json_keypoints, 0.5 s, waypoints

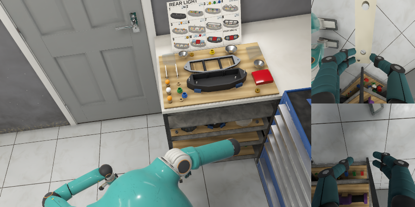R 205 -318 422, 2 1 -100, 51 86 2, 45, tips 0 -32 145, 12 31 146, -12 31 146. L 372 40 473, -1 0 -100, 100 8 -1, 29, tips 0 23 144, 12 -23 146, -12 -23 146. Base. Camera -404 37 2099, 55 -26 -79, -56 -82 -12
{"right": {"points": [203.1, -318.6, 541.7, 188.3, -345.8, 421.2, 221.8, -289.5, 422.2], "thumb": [0.0, -31.9, 145.5], "index": [11.5, 30.7, 146.4], "middle": [-11.5, 30.5, 146.4]}, "left": {"points": [372.4, 39.9, 593.3, 396.1, 42.5, 473.2, 347.0, 38.4, 473.5], "thumb": [0.0, 23.1, 144.3], "index": [11.5, -23.4, 146.2], "middle": [-11.5, -23.2, 146.0]}, "base": [0.0, 0.0, 0.000]}

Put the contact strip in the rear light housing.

{"right": {"points": [204.2, -318.3, 661.7, 189.4, -345.8, 541.2, 222.6, -288.8, 542.2], "thumb": [0.0, -32.5, 145.5], "index": [11.5, 30.8, 146.3], "middle": [-11.5, 30.6, 146.3]}, "left": {"points": [374.2, 38.7, 713.3, 390.6, 40.9, 593.2, 356.0, 38.0, 593.5], "thumb": [0.0, -8.6, 128.4], "index": [11.5, 3.5, 134.4], "middle": [-11.5, 3.6, 135.2]}, "base": [-0.1, -0.1, 0.000]}
